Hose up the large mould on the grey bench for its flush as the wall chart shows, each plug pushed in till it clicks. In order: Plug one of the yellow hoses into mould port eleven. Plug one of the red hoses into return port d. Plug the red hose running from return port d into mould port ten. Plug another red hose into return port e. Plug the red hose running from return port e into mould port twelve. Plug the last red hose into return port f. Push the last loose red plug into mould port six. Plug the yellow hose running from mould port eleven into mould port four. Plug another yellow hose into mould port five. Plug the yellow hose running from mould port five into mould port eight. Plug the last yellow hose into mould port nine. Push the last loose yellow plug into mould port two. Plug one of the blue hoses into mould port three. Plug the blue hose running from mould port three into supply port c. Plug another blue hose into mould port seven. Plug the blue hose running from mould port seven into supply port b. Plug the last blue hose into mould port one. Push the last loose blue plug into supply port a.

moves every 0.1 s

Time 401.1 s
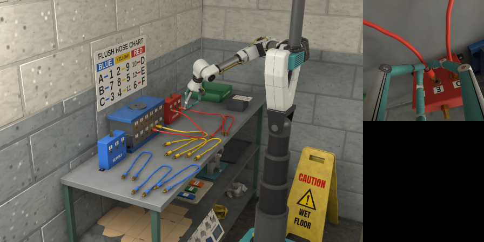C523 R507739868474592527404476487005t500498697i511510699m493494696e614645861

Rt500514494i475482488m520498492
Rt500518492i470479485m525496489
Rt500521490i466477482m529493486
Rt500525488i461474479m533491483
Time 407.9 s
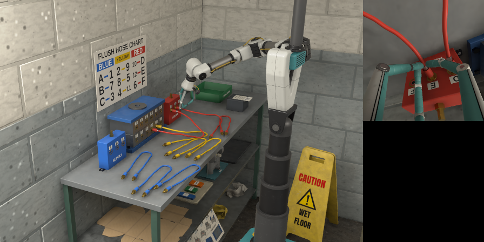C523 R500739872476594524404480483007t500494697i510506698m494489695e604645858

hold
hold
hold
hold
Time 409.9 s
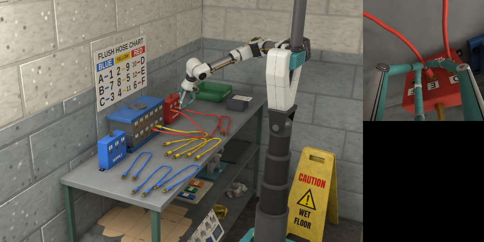C523 R500739872476594524403480483007t500494697i510506698m494489695e604645858

R493497502t500532485i458476475m535491480e500498501
R497498500t500510495i479488489m516502493e507496503
R501498499t500483501i508504499m487518502
R504499497t500471503i520512501m474525505
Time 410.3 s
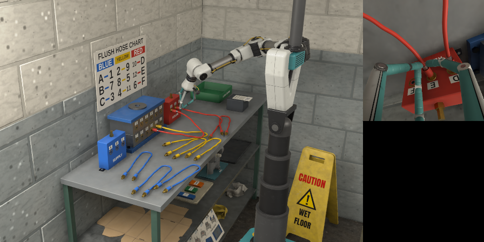C523 R499739872475593525404478483012t500488696i513506697m489496695e605644858

R506499496t500468504i523514501m476524505
R509498495i517511502m486515503
R508490495t500496500i505503500
R508483494500499500500t500502500i499500500
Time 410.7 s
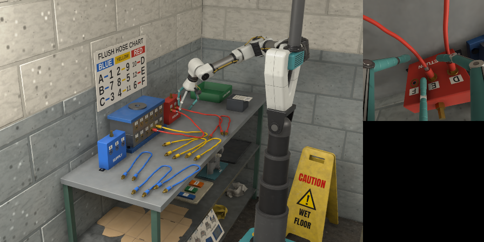C523 R502738871474593525404478482061t500462700i533519699m470518700e608644859

R509477492500493498500t500503500i498499500
R513476488501485495500m499500500
R516481482501475492500
R519489477501467490500
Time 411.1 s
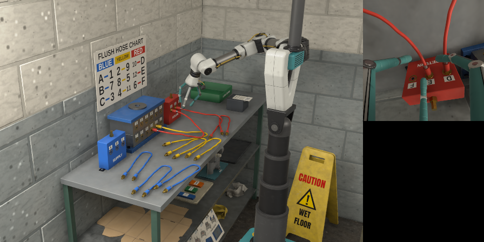C523 R505732868475594522406482470058t500464700i531518699m470518700e611640861

R520495473501462490500e510487504
R521497471501459490500e512487504
R522499471500459491500e512488504
R522500471500458492500
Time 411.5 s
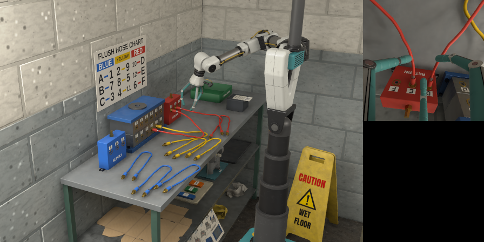C523 R512731857478597512431493428058t500464700i531518699m469518700e615635862

R522500470499458493500
R522500470499458494500
R522500470499458495500
R522500471498458496500
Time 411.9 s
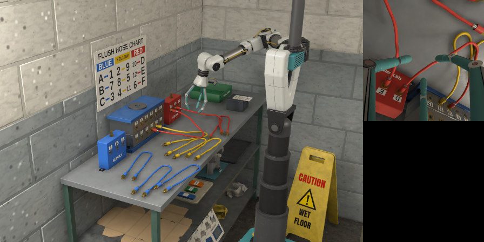C523 R520732847481598501470495405058t500464700i531518699m469518700e619634863

R522500471498458498500e511495502
R522500471498458499500e511493502
R522500470498458500500e512495502
R522500470497458501500
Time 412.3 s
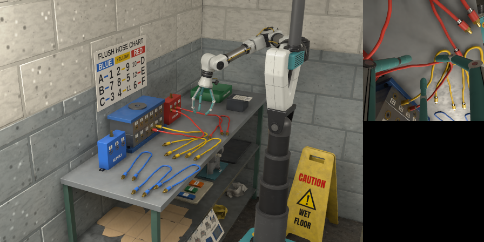C523 R527732838484598491516494402058t500464700i531518699m469518700e622632864

R522500471496458502500
R522500471496458503500
R522501471496458504500
R522502470496458505500
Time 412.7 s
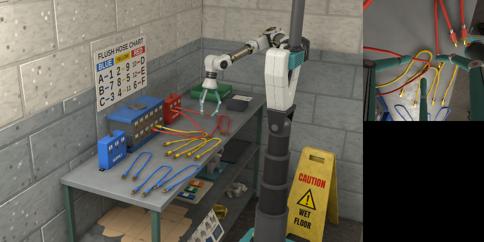C523 R534733828488597480559491420058t500464700i531518699m469518700e626632864

R521503471496458506500e510501501
R521505472495458507500e510502501
R520511474495460508500e506504500
R517517477494463508500
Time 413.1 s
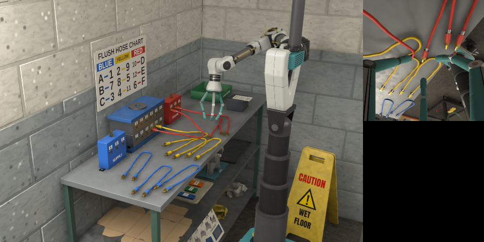C523 R540735819491595471589494454058t500464700i531518699m469518700e629633864

R512524484495470507500
R506528491497479506500
R503522495498488504500
hold
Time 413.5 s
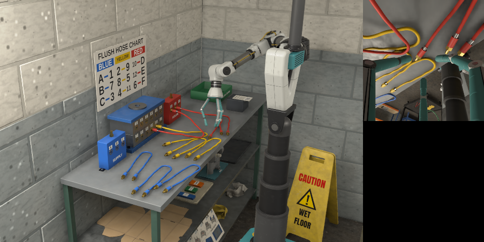C523 R543743816493593465597498476058t500464700i531518699m469518700e628637864

R501504498
hold
hold
hold
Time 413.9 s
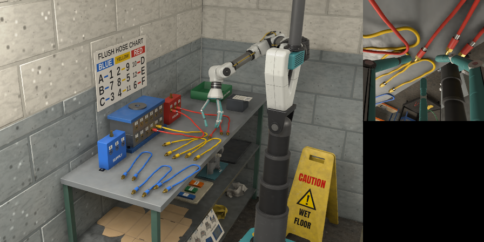C523 R543744816493593465597499477058t500464700i531518699m469518700e628638864

hold
hold
hold
hold
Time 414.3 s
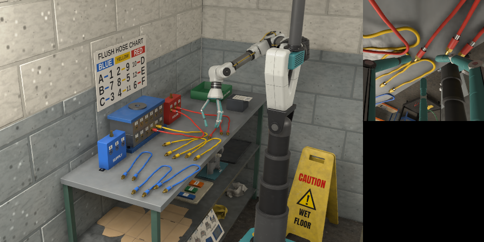C523 R543744816493593465597499477058t500464700i531518699m469518700e628638864

hold
hold
hold
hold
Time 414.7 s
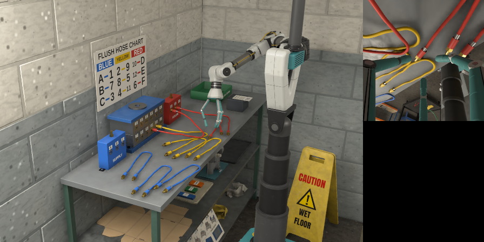C523 R543744816493593465597499477058t500464700i531518699m469518700e628638864

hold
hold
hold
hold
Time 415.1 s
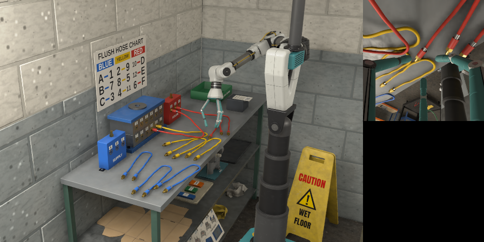C523 R543744816493593465597499477058t500464700i531518699m469518700e628638864

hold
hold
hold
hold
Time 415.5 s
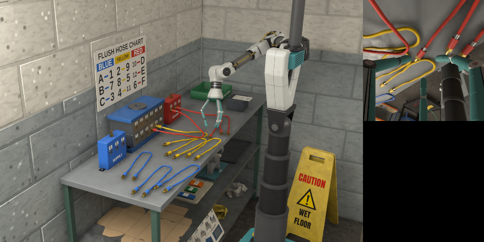C523 R543744816493593465597499477058t500464700i531518699m469518700e628638864

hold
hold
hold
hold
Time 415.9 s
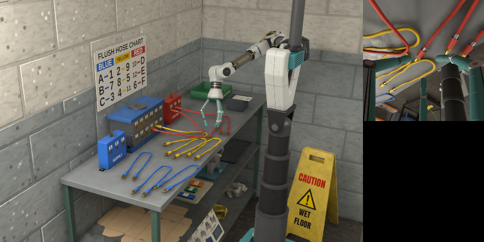C523 R543744816493593465597499477058t500464700i531518699m469518700e628638864

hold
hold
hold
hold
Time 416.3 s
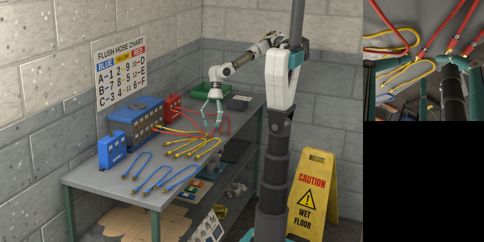C523 R543744816493593465597499477058t500464700i531518699m469518700e628638864

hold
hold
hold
R500501499t500504500i497498500m504498500
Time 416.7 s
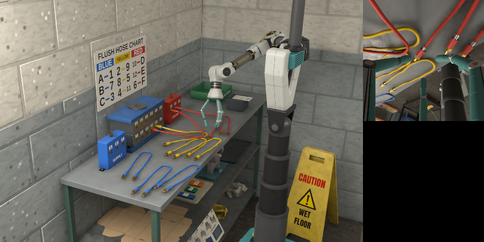C523 R543744816493593465597499477058t500464700i531518699m469518700e628638864

R500504500500501500500t500510500i492495500m508495500
R500508501500502500500t500512500i490494500m511494500
R500511502500503500500t500512500i490494500m511494500
R500514502499503500500t500505500i491495500m505497500
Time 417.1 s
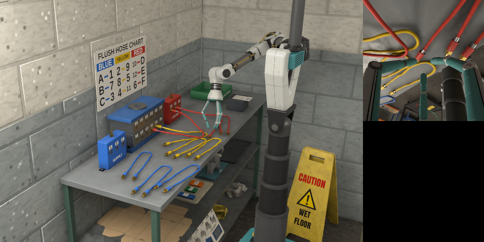C523 R542746816492593465597499475034t500477700i521512699m480512700e628639864

R500514502499503500500t500505500i496498500m505497500
R500512501499503500500t500502500m502499500
R499510501t500508498i493496498m509495497
R499513500t500501500i499499500m501499500
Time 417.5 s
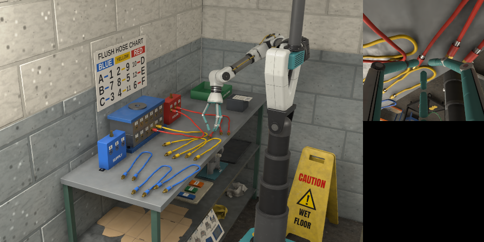C523 R542751817491593464596498472018t500484699i514508698m487507698e628641863

R499517500
R499518499
R499515500
R500510499m499501500
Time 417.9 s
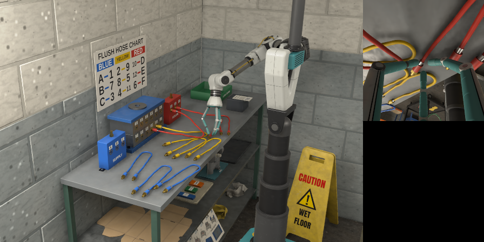C523 R542757817491593464596498472022t500482700i515509699m485508700e626644863

Re498500500
hold
hold
hold
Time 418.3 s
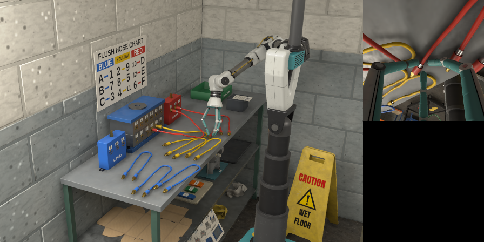C523 R542757818491593464596498472023t500482700i515509699m484509700e625643863

hold
hold
Ri502501501
R500500498t500504500i498499501m503498500
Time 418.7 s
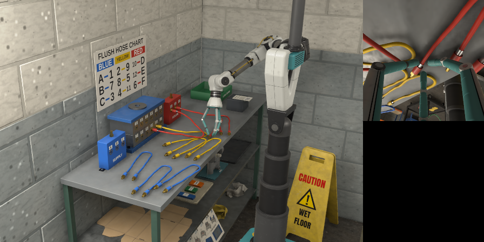C523 R542757818491593464596498472023t500482700i515509699m484509700e625643863

R500503499t500505500i497498501m504497500
R499505499t500505500m504497500
R499505499t500501500i497497500m504497500
R500505498i498497501m500499500
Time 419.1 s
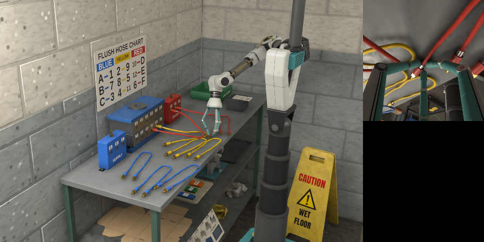C523 R541758818491593464596498472014t500486700i508506698m487508700e625644863

R500504498i498497501
Rt500502500i501499501m503497499
Rt500517493i484489492m522487490
Rt500531486i468479481m539477479
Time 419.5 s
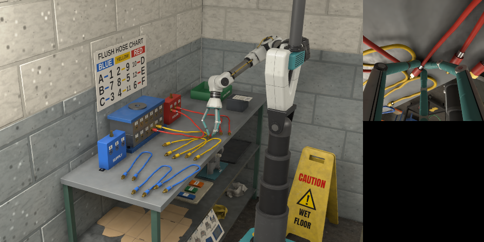C523 R541758818491593464596499472011t500486699i506506698m489508699e624644863

Rt500540480i458474471m547472470
Rt500537482i460474473m537475475
hold
hold
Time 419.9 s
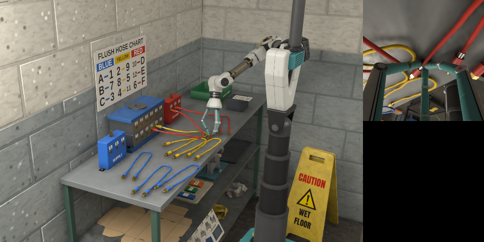C523 R541759818491593464596499472003t500489698i505505697m498505696e624644863

hold
hold
hold
hold
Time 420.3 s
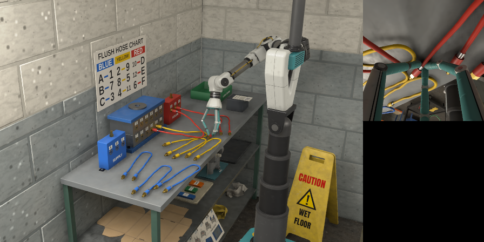C523 R541759818491593464596499472003t500489698i505505697m498505696e624644863

hold
hold
hold
hold
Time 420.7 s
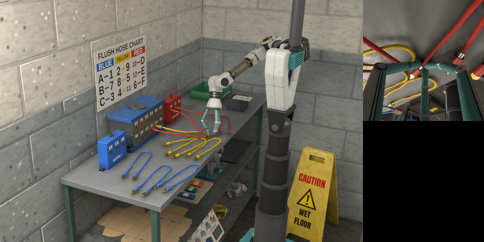C523 R541759818491593464596499472003t500489698i505505697m498505696e624644863

R502488498501504499500
R502474498501509498500
R500454498502514497500t500534484i463476476m534476478
R496442498502520497500t500527489i471481484m525481486e519476505
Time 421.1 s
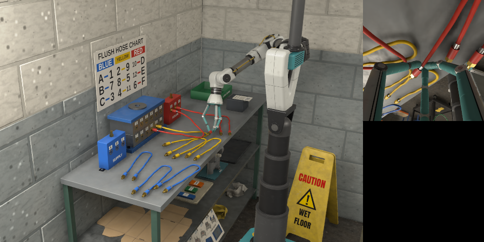C523 R541750818489593466593497462003t500489698i505505697m498505696e627642863

R486441499503527496500t500526489i472481484m525482486e511475504
R475448499503535495500e498479502
R462462500503540495500t500530487i467479480m529479482
R454475501503542496500t500534484i463476476m533477478
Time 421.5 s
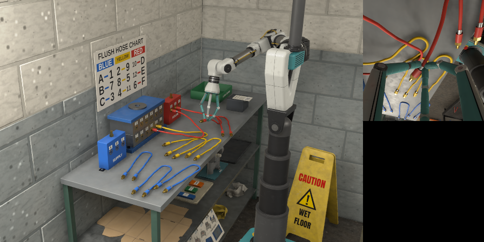C523 R532735819483595475572495431004t500489698i505505698m498506696e628635864

R448485503502543497500t500537482i459474472m537474475
R446491503501544499500
R445494503500544500500
R445495503499544501500e462509490
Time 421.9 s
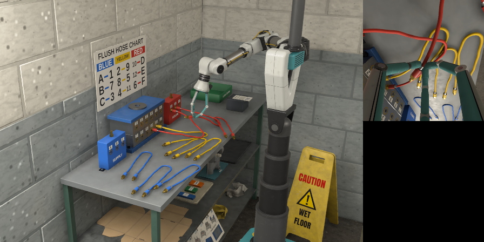C523 R514732821475596486531494405003t500489698i505505697m498506696e616636863

R445496503498544503500e464511489
R445498503498544504500e463513487
R447506503497544506500e467519486
R452516502496542506500
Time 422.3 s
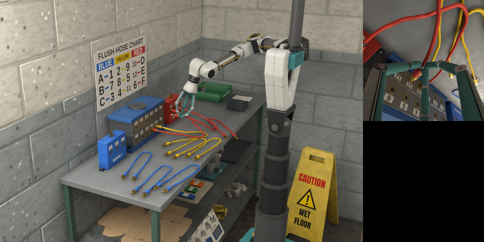C523 R496733824468595497484492402003t500489698i505505697m498506696e604640859

R465531501496535506500
R477542501497526505500
R485540502498517504500
R487529504
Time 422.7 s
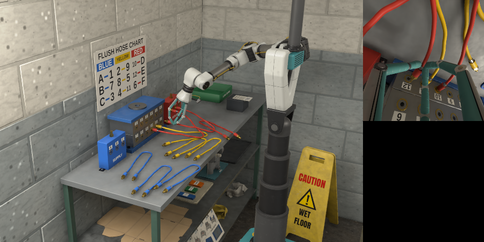C523 R488745825463593504458487410003t500489698i505505697m498506696e597650854

R490515503
hold
hold
hold
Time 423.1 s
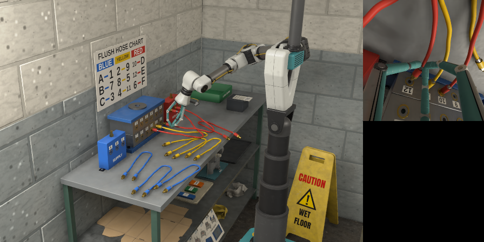C523 R486748826462593504456486411003t500489698i505505697m498506696e595653852

hold
R498499500
R496498502
R494498503
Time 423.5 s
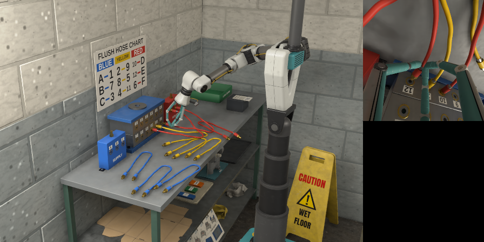C523 R485748827462593504456486411003t500489698i505505697m498506696e595653852

R493498503
R494499502
R494500501
R494501500
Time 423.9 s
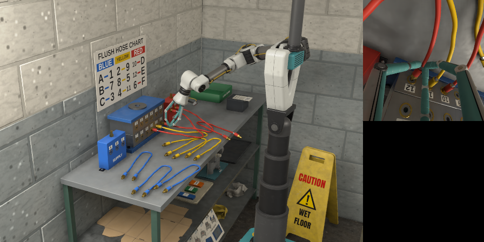C523 R483748828462593504456486411003t500489698i505505697m498506696e594653851

R495501500
R495501500
R495500501
R495499502
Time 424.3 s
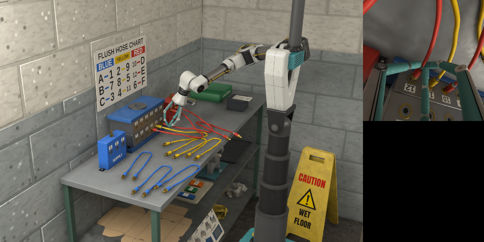C523 R482749828463593504456486411003t500489698i505505697m499506696e592653851

R495497503500499499500
R494496504500498498500
R493495504499498498500
hold
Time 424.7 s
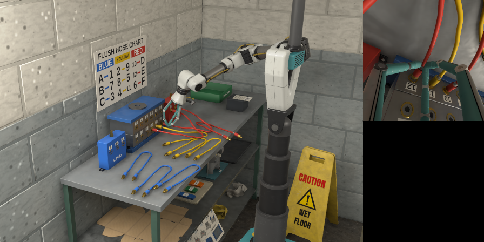C523 R481748829465593503458487410003t500489698i506504698m500506696e591652850

hold
hold
R497497501
hold
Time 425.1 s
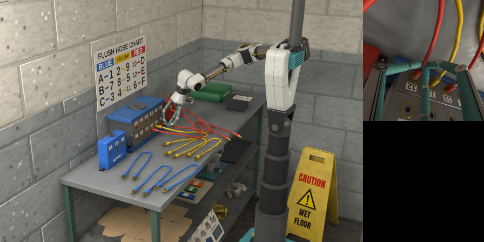C523 R480748829465594502458486410003t500489698i506504698m500506696e590652850

hold
hold
hold
hold
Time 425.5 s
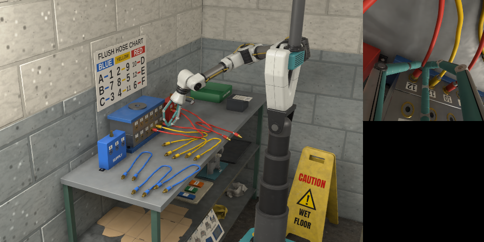C523 R480748829465594502458486410003t500489698i506504698m499506696e590652850

hold
R496497501
R495496502
R493495502501500501500
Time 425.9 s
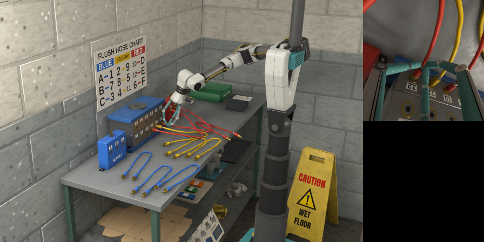C523 R480748830465594502458486410004t500489698i506504698m500506696e590652850

R491495503
R489495504
R488495505
R486495505
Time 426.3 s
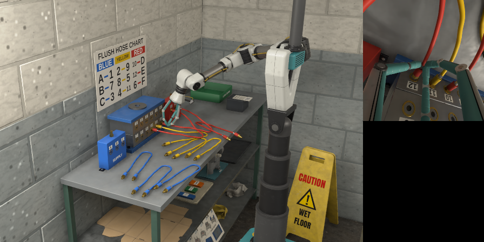C523 R480748830466594502458487410005t500489698i508504698m502506695e589652849

R485494505
R485494505
hold
hold
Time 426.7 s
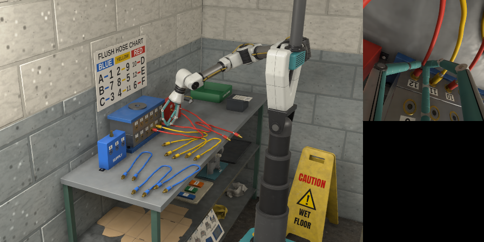C523 R479748830466594502457487411005t500489698i508504698m502505695e588652849

hold
hold
R494497502i456475473m532476477e501496502
R499498500t500526489i467482482m521482486
